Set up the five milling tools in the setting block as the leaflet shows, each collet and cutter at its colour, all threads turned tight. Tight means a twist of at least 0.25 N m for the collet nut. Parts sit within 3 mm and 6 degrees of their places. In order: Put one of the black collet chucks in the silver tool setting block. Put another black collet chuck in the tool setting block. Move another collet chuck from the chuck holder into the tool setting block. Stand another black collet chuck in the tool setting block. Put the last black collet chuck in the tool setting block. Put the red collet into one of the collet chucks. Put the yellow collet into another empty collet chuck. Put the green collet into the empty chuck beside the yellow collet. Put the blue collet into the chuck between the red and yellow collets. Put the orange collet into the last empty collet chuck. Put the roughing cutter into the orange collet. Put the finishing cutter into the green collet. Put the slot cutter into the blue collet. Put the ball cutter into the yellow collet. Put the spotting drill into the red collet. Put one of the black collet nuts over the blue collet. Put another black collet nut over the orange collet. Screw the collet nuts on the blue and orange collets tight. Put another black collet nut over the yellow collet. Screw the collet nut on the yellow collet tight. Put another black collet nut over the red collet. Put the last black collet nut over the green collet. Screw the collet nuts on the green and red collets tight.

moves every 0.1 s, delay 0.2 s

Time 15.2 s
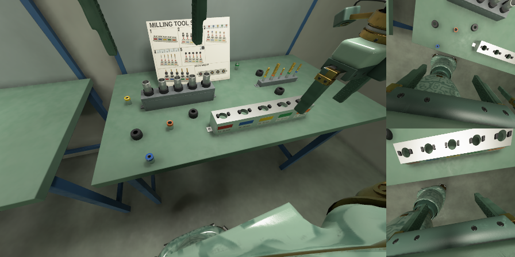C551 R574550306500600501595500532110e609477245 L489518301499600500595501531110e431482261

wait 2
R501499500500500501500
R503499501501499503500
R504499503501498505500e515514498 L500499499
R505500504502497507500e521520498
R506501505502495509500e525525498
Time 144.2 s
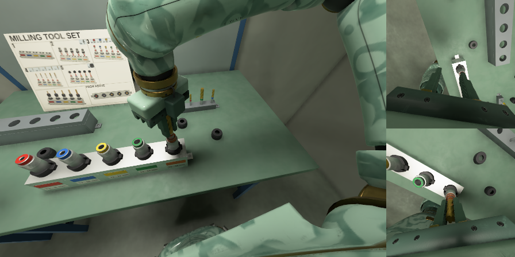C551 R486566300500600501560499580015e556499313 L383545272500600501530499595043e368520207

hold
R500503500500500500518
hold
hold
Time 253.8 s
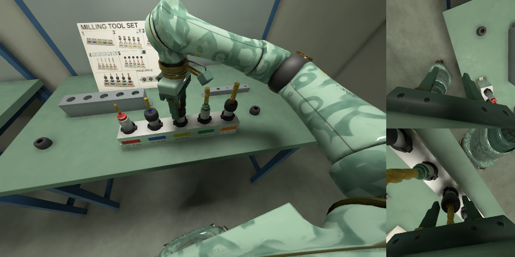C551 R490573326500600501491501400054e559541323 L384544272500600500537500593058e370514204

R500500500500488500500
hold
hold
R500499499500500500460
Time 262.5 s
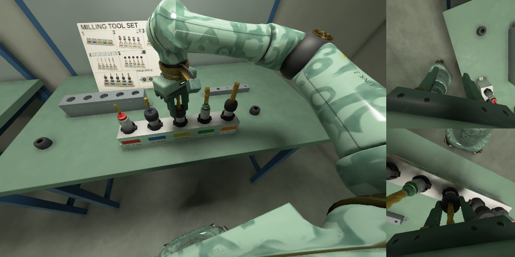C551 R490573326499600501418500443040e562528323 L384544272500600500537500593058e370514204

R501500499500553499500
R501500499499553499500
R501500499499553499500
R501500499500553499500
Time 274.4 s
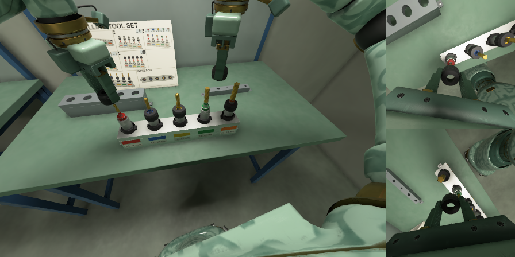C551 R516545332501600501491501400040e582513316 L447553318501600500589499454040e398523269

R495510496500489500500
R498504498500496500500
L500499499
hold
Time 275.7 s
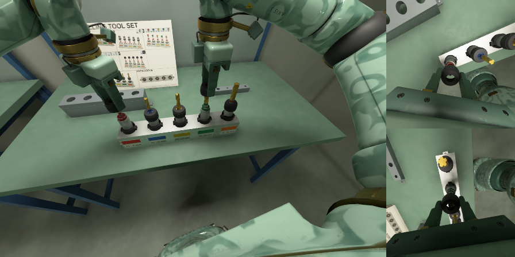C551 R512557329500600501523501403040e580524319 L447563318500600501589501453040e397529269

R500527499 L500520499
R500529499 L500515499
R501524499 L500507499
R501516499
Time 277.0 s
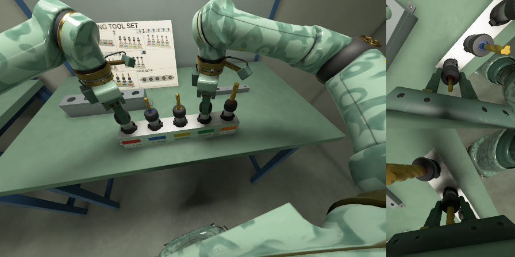C551 R511573329499600501461501408040e583529319 L447573318500600501544501410040e395531268

R500502499499558499500 L500501499499557501500
R500502499499557500500 L500501499500557500500
R500502499499557500500 L500501499500557500500
R500502499499557500500 L500501499500557501500
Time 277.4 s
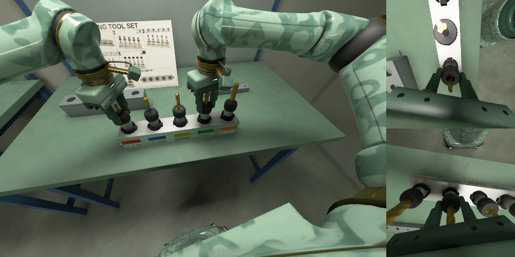C551 R511573329499600501405500468040e583522318 L447573318500600500463500407040e395526267

R500502499499558500500 L500501499500558500500
R500502499499558500500 L500501499500558500500
R500502499499557500500 L500501499500557500500e500495499
R500502499499557500500 L500501499500557500500
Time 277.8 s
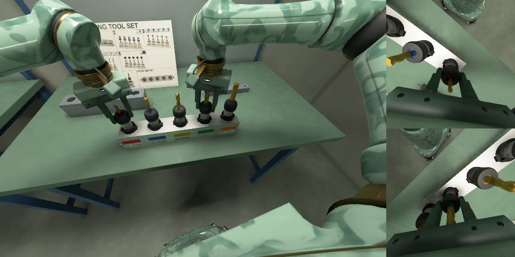C551 R511573329499600501413499549040e582514316 L447573318500600500406500465040e396522266

R501502499499558500500e495479493 L500501499500557500500
R501502500499558500500 L500501499500557500500
R501502500499557500500 L500501500500557500500
R501502500499557499500 L500501500500557500500
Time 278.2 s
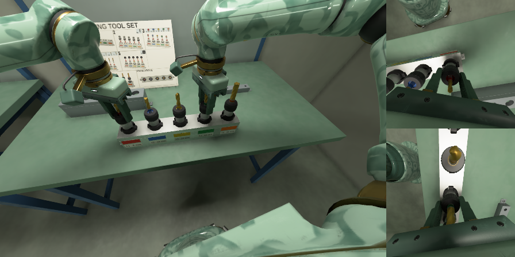C551 R511572329499600501477499597040e581506313 L447572318500600500411500546040e396519266

R501502500499558499500 L500501500500557500500
R501502499499558499500e496490496 L501501500500557500500
R501502499499557500500e499498499 L501501500500557500500
R501502499499557500500e500500500 L501501500500557500500
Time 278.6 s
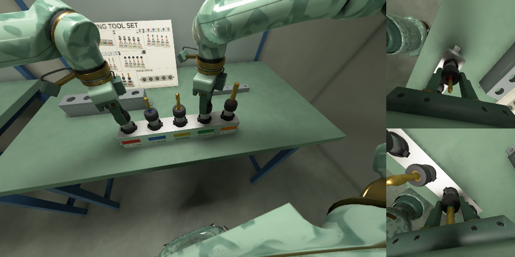C551 R511573330499600501557499582040e579499311 L447573318500600500475500597040e397516265

R501502499499558500500e501500500 L501501499500557500500
R501502499499554500500e501502501 L501501499500554500500
R501502499499534500500 L501501499500534500500
R501502499499514500500 L501501499500513500500
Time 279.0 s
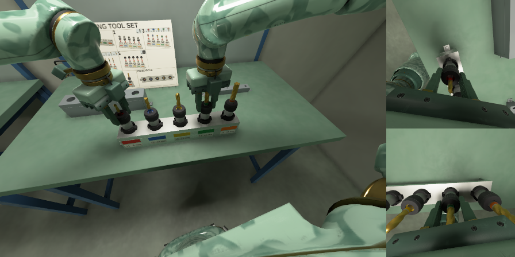C551 R511573330500600501599500514040e579499311 L447573318499600500554500584040e397514265

hold
hold
R501502499500500500514 L501501499500500500514
hold
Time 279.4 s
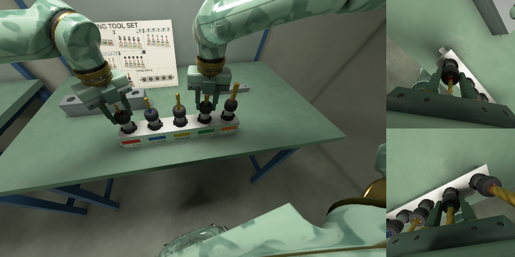C551 R511573329500600501600500493040e578499310 L447573318499600501570500571040e397513265

hold
hold
R500499499499496500500 L500499500500496499500
R500499499499477500500 L500499500500477499500
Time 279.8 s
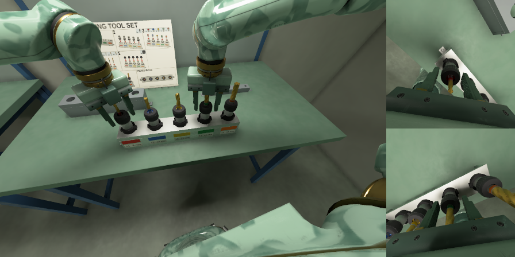C551 R511573329500600501600500493054e579499310 L447573318499600501570500571054e397513265

R500500500500456500500 L500500500500456500500
R500500500500446501500 L500500499500445500500
R500499499500444501500 L500499499500443500500
R500499499500443500500 L500499499500443500500
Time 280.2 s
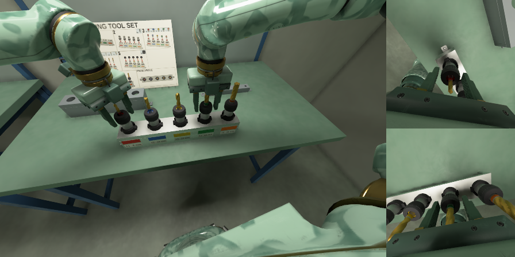C551 R511573329500600501593500535054e581505313 L447573318500600500534500594054e397515265

R500500499501443500500 L501499499500444500500
R500500500500444500500 L500500499500444500500
R500500499500444500500 L500499500500443500500
R500500499500443500500 L500500500500443500500
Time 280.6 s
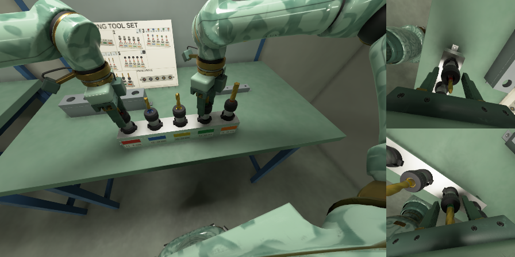C551 R511573329499600501536499593054e583513316 L447573318500600500453500588054e396517265

R500500499500443500500 L501500499500444500500
R501499499500444500500 L501500499500444500500e498512502
R501499499500444500500 L500499499500443500500
R500500499500444500500 L500499499500443500500
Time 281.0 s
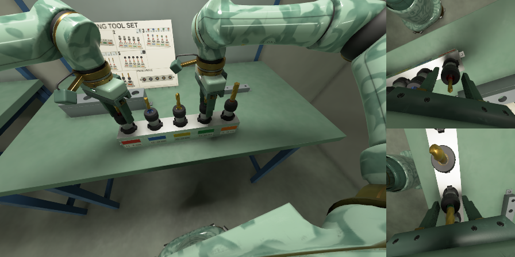C551 R511573329500600500455500589054e583521318 L447573318500600500403500525054e396521266

R499500499500444500500 L500499499500444500500
R500500499501443501500 L500500500500444500500
R500500500500443501500 L500500500500443500500
R500499500500444500500 L500500499500443500500
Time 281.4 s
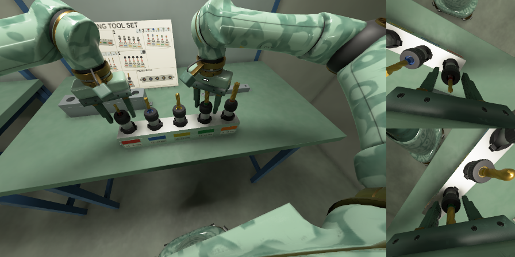C551 R511573329500600500404500527054e583528319 L447572318500600500417500445054e395524267

R500499499500444500500 L500500499500444500500
R500500499500444500500 L500499499500444500500
R500500499500444500500 L501499499500443500500
R500499499500444500500 L501499499500443500500
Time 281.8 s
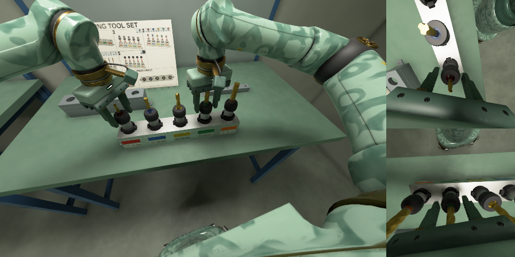C551 R511573329500600500415500447054e581536320 L447573318500600501485501401054e395528267

R500499499500443501500e498511500 L500500499499444500500
R500500499500443501500e499505500 L500500500500444500500
R501500500501448500500e500501500 L501500500500447500500
R500500499500467500500 L501500499500467500500
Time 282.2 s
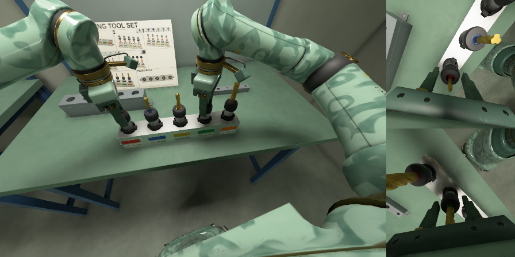C551 R511573329499600500483500401054e580540320 L447573318500600500563500423054e396533268

R500499499500488500500 L500499499500488500500
R500499499500498500500
hold
R500500500500500500460 L500499500500500500460
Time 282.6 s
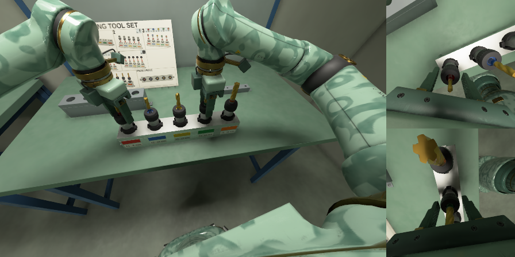C551 R511573329500600501523501403054e580541320 L447572318500600500589500454054e396535268

R500500500500501500460 L500499500500500500460
R500500499500501500460 L500500499500500500460
L500500499
hold
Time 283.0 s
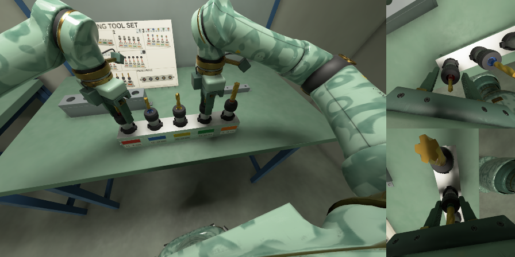C551 R511573329500600501522501403040e580541320 L447572318500600500589500454054e396535268

L501499499500501500460
hold
hold
R500500499500504500500 L500499499500504500500
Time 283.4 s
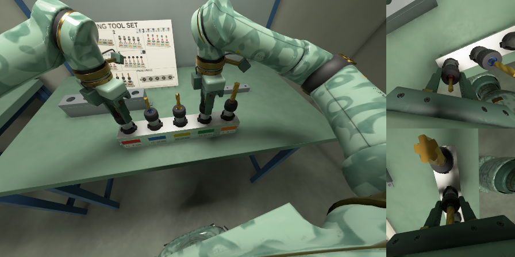C551 R511573329500600501522501403040e580540320 L447572318500600500589500454040e396535268

R500500499500523500500 L500499499500523500500
R500500499500544500500 L501499499500544500500
R501500499500554500500 L501499499500554500500
R501500499500556499500 L501499499500556500500e500491499
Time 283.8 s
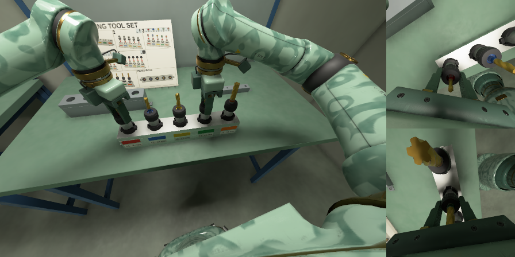C551 R511573329500600500500500400040e581537320 L447572318500600500576500435040e396533268

R501500499500556499500 L501499499500557500500
R501500499500557499500 L501499499500557500500
R501500499500557499500 L501499499500557500500
R500500499500556499500 L501499499500557500500
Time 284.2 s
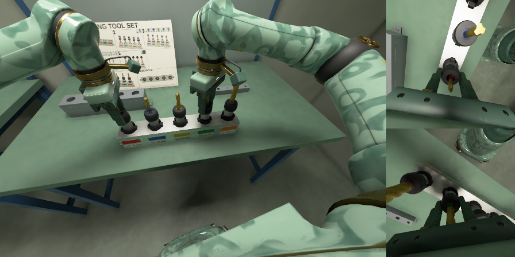C551 R511573329499600501426500433040e583530319 L447573318500600500503500400040e395529267

R501500499500556499500 L501499499500557500500
R501500499500557499500 L501499499500556500500
R501500499500557499500 L501499499500556500500
R501500499499556499500 L501499499500557500500
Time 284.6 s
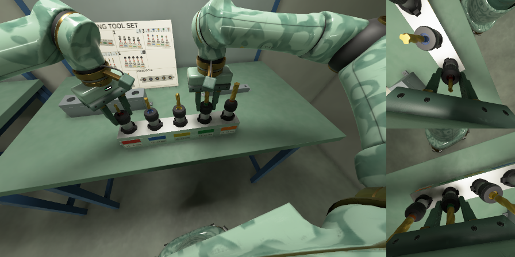C551 R511573329499600501400499510040e583522318 L447573318500600500428500431040e396524267

R501500499499556499500 L501499499500557500500
R501500499499556499500 L501499499500557500500
R501500499499557499500 L501499499500557500500
R501500499499557500500 L501499499500557500500
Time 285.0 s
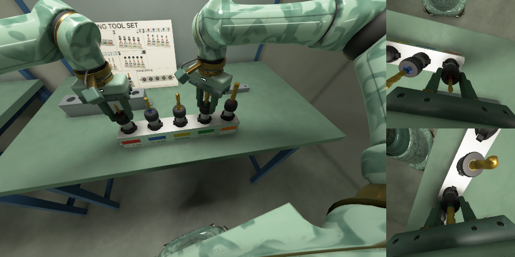C551 R511573329499600501440498580040e583514316 L447573318499600500400499507040e396520266

R501500499499556500500 L501499499500556500500
R501500499499556499500e494479493 L501499499500556499500
R501500499499557499500 L500499499500557499500
R501500499499557500500 L500499499500557500500
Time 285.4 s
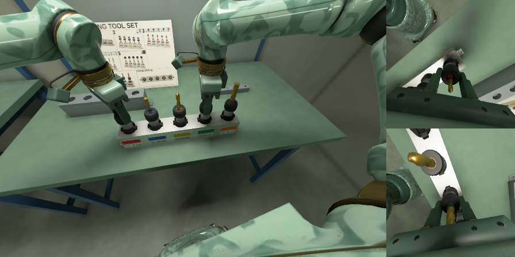C551 R511573329499600501519499598040e581506313 L447573318499600500438499578040e397517265

R501500499500556500500 L501499499500557500500
R501500499500556500500e495488495 L501499499500557500500
R500500499499557500500e498497499 L500499499500557500500
R501500499499553500500e501504502 L500499499500553500500
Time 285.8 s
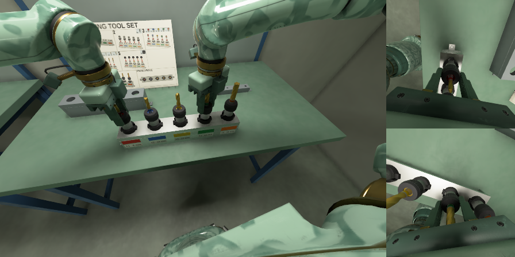C551 R511573329500600501586499552040e579499310 L447573318500600501517500599040e397514265

R500500499500533500500 L501499499500533500500
R500500499500512500500 L501499499500512500500
hold
hold
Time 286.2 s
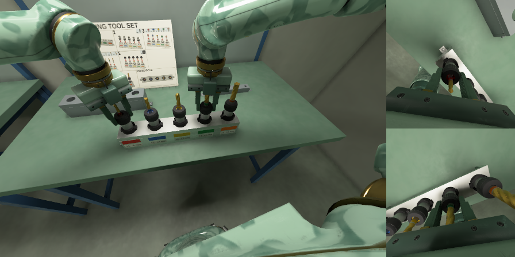C551 R511573329500600501600500493040e579499311 L447573318500600501570500572040e398513265

R501500499500500501514 L501499500500500500514
hold
L500499499
hold
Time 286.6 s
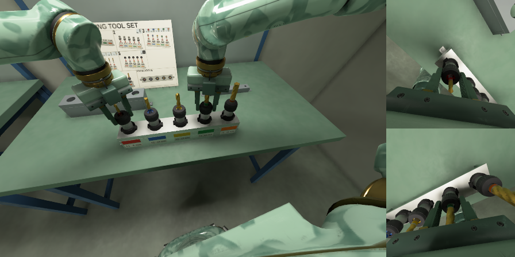C551 R512573329500600501600500493054e579500311 L447573318499600501571500571054e398513265

R499499500500496500500 L499499499500496500500
R500499500500477500500 L500499500500476500500
R500499499500456500500 L501500500500456500500
R500500499500445500500 L501500500500446500500
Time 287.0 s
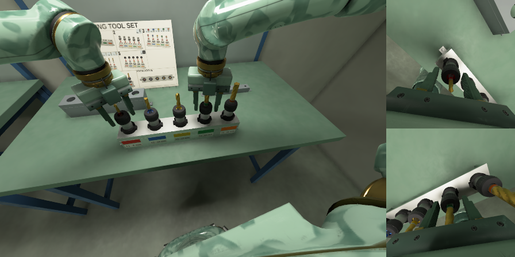C551 R511573329499600501600501499054e580501311 L447573318499600500566500575054e397513265

R500500499500443500500 L500500500500443500500
R500500500500443500500 L500499499500443500500
R500500500500444500500 L500499499500444500500e497509501
R500500499500444500500 L500500499501444500500
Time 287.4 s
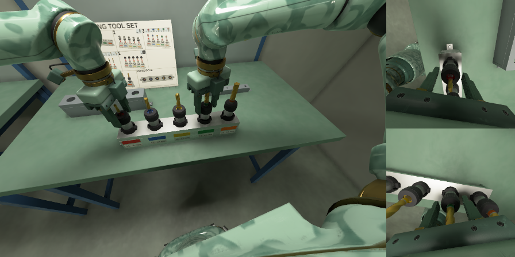C551 R511573329499600500571500570054e582509314 L447573318499600500493500600054e397515265

R500500499501444500500 L500500500501443500500
R500499499501443500500 L500499499500443500500
R501499499500443500500 L500499499500443500500
R501500500500444500500 L500500500500444500500
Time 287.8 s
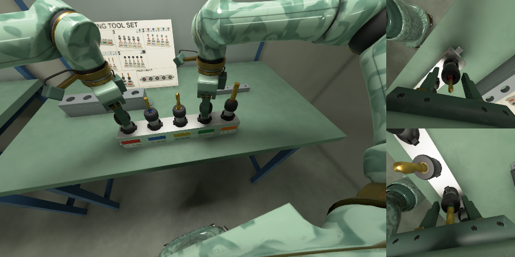C551 R511573329500600501496499600054e583517317 L447572318500600501421499562054e396518266

R500500500500444500500 L501500500500444500500
R500500499500444500500 L500500499500443500500
R500500499500443500500 L500500499500443500500
R500500499500443500500 L500500499500444500500
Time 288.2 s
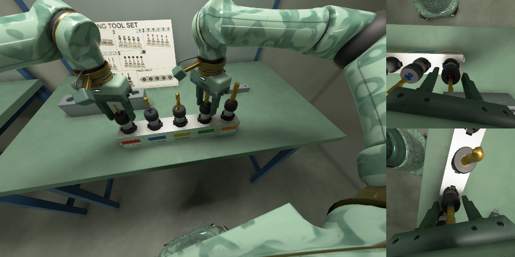C551 R511573329500600501423499564054e583525318 L447572318500600500401500483054e396521266

R500500499500444500500 L500499500500444500500
R500499499500444500500 L500500499500443500500e500512502
R500499499500444500500 L500500499500443500500
R500500499500444501500 L501500499500444500500
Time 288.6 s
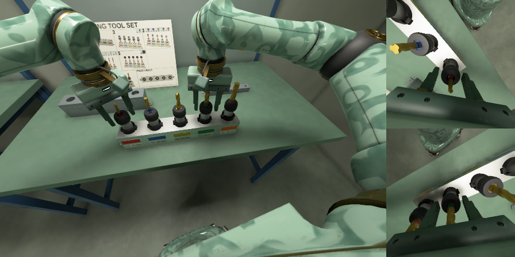C551 R512573329500600500401500486054e582532320 L447573318500600500446500416054e395526267

R500501500500443501500 L500500499500444500500
R500500500500443500500 L500499500500443500500
R500499499501444500500e497508501 L500499499500443500500
R500499499500444500500e499503501 L501500499500444500500
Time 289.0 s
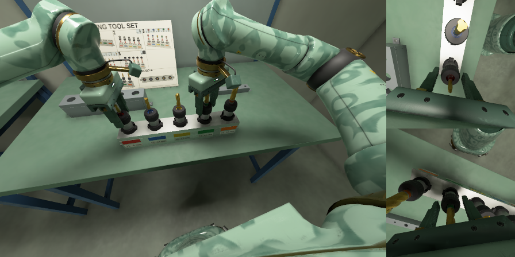C551 R511573329499600500445500417054e580540320 L447573318500600501527501404054e395531268

R500500500500448500500e500502500 L501500499500448500500
R500500500500467500500 L500500500499467500500
R500499499500487500500 L500499499500487500500
L500500499500498500500
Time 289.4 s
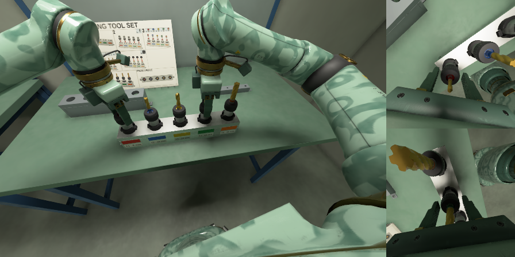C551 R511573329500600501518501402054e580541320 L447573318500600501586500450054e396535268

hold
R500500500500501500460 L500499500500501500460
R501499499500501500460 L501499499500500500460
R501499499500500500460 L500499499500500500460
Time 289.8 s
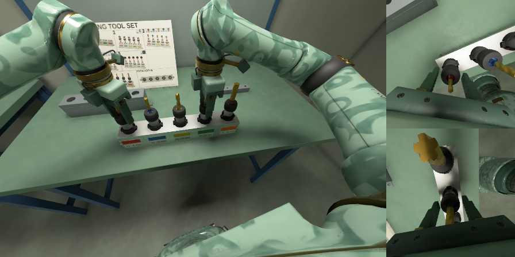C551 R511573329500600501523501403054e580541320 L447573318500600500589500454053e396535268

R501499499500500500490
R500499499500500500490
R500499499500500500490
R501499499500504500500 L500499499500504500500
R501499499500523500500 L501499499500523500500
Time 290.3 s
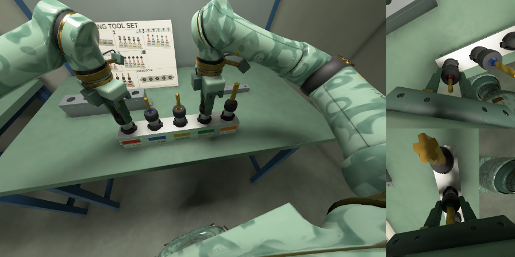C551 R511573329500600501523501403040e580541320 L447573318500600500589500454040e396535268

R501499499500544500500 L501500499500544500500
R501499499500555500500 L500500499500555500500
R501499499500557499500 L500500499500557500500
R501499499500558499500 L500499499500557501500
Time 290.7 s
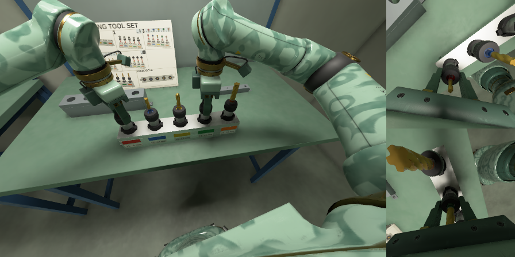C551 R511573329499600501481501402040e582536320 L447573318500600500561500421040e395532268

R501499499500558499500 L500499499500556501500
R501499499500557499500 L500499499500556500500
R501499499499557499500 L500499499500557500500
R501499499499557499500 L500499499500557500500e500493499
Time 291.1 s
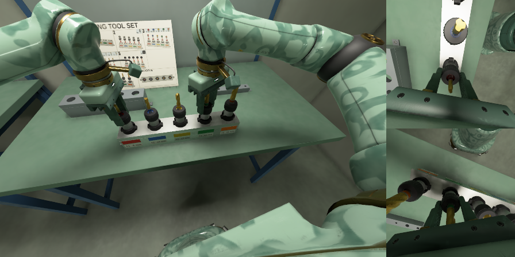C551 R511573329499600501414500449040e583528319 L447573318500600500483500402040e395526267

R501499499500557499500 L500499499500557500500
R501499499500557499500 L501499499500556500500
R501499499500557499500 L501499499501556500500
R500499499500557499500 L501499499501557500500
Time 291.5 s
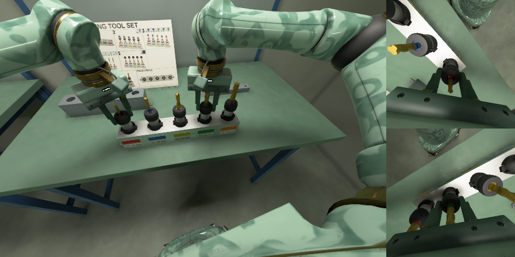C551 R511573329499600501404499530040e583520317 L447573318500600500415500447040e396523266

R500499499500557499500 L501499499500557500500
R501499499499557500500 L501499500500557500500
R501499499499556500500 L501499500500557500500
R500499499500556499500 L501499499500557500500
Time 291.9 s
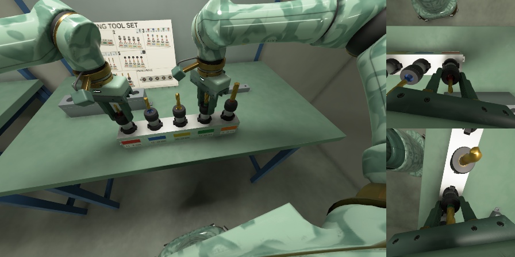C551 R511573329500600501458499591040e583513315 L447573318499600500404500527040e396519266

R500499499500556499500 L501499499500557500500
R501499499499557500500 L501499499500557500500
R501499499499557500500 L501499499500556499500
R500499499500557500500 L501499499500556499500
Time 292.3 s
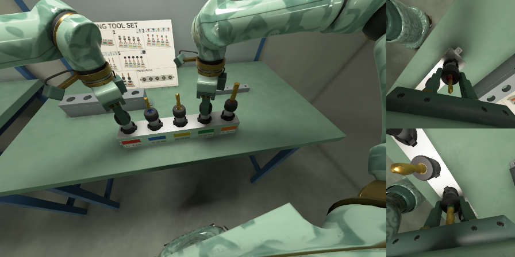C551 R511573329500600501539499592040e581505313 L447573318499600500456499590040e397516265

R500499499500556500500e493485494 L501499499500557500500
R501499499499556500500e497493497 L501499499500557500500
R501499499500553500500e500498499 L501499499500553500500
R501499499500534500500 L501499499500533500500
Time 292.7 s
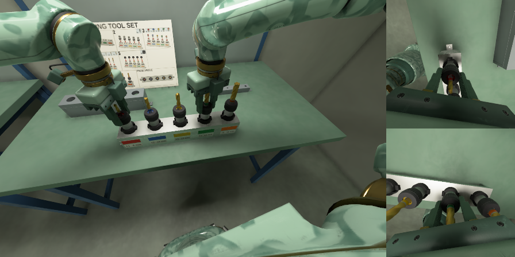C551 R511573329500600501594500533040e579499311 L447573318499600500537500593040e397514265

L501499499500512500500
L501499499500502500500
R501499499500500500500
R501499499500500500514 L501499499500500500514
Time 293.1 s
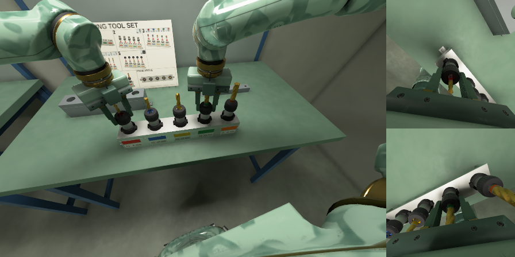C551 R511573329500600501600500493040e579499310 L447573318500600500570500571040e398513265

hold
hold
hold
R500500500500496500500 L499500500500496500500
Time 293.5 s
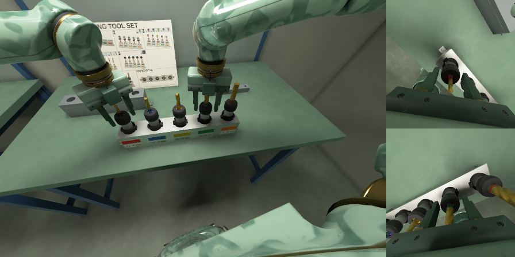C551 R511573329500600501600500493054e579499310 L447573318499600500571500571054e398513265

R500500499500477500500 L500500499500476500500
R500499499500456500500 L500499499500456500500
R500499499500446500500 L500499499500446500500
R500500500500444500500 L500499500500443500500
